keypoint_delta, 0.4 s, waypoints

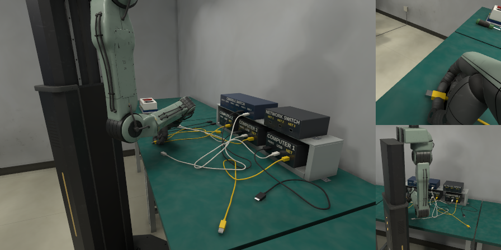R -166 415 1003, -34 91 -23, -49 3 87, 1, tips 23 41 127, 25 70 129, 8 52 88, -13 49 78. Base. Camera 1211, -1 30 95, 100 2 0

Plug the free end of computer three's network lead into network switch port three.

R500502500498499502502499494t503524487i505478487m500500493r500500496 B500500500
